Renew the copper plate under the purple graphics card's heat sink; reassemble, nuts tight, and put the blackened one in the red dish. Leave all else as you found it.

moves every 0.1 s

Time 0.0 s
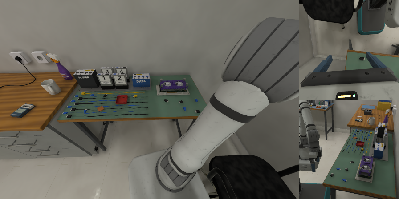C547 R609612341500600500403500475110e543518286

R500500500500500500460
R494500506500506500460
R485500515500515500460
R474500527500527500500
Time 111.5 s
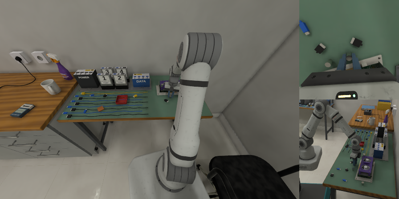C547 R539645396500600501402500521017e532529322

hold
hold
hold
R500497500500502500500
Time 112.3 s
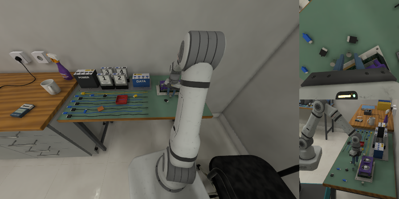C547 R539638396500600501415500552031e532527319

R498456502500555501500
R496459503500557500500
R493463506500557500500
R490468510500557500500
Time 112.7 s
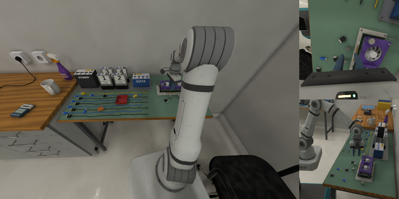C547 R538621397500600501477499597031e530524312

R483479517500557501500
R475492523500557501500
R472503525500556501500
R474510524500556500500
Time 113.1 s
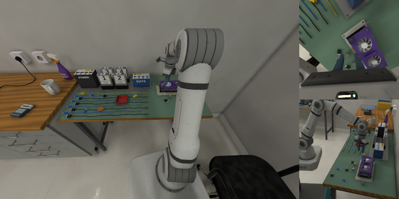C547 R529616405500600501555499584031e528526317

R481518518500556500500
R487525512500552500500
R494526506500538501500
R498521502501523501500
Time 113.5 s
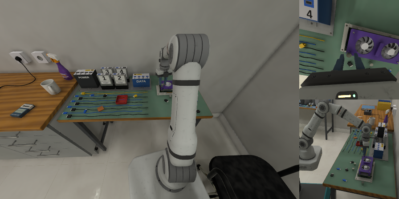C547 R523625411500600500596500529031e525530325

R500512500501510500500
R500504499
R500500500500500500500
hold
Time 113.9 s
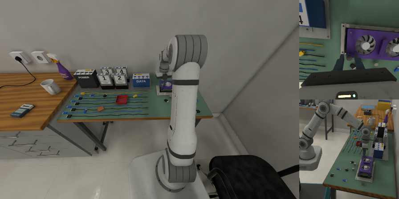C547 R522628411500600501598500520031e525531326

R500499500500500500469
R500500500500499500500
R500500500500495500500
R500500500500481500500
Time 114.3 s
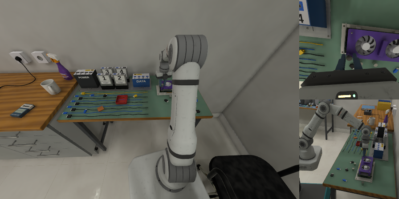C547 R523628411500600501597500526018e525531326

R500499500500467500500
R500499500500454500500
R500499500500447500500
R500499500500443500500
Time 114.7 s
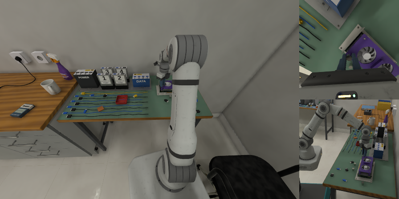C547 R523628411500600501560500580017e525531326

R500499500500442500500
R500499500500442500500
R499499500501443499500
R499499500501443499500
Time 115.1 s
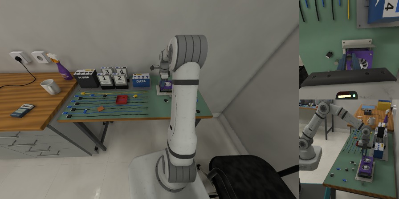C547 R522628411500600501483499599017e525531326

R499499500500443500500
R499499500500442500500
R499499500500442500500
R500499499500443500500
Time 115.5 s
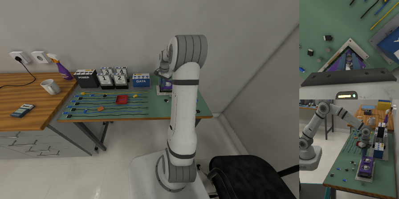C547 R522628411500600501416499555017e525531326

R500499499500443500500
R500499499500443500500
R500499499500442499500
R500499499500442499500
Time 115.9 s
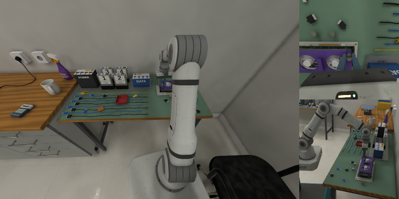C547 R522628411500600501403500476017e525531326

R500499499500443499500
R500499499500443500500
R500499499500443500500
R500499499500442499500
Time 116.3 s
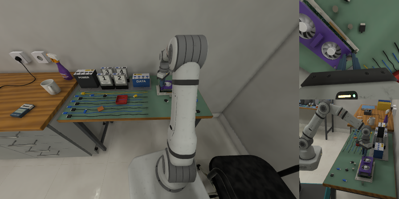C547 R522628411499600500450500413017e525531326

R500499500501442499500
R500499500501443500500
R500499500500443500500
R500499500500443500500
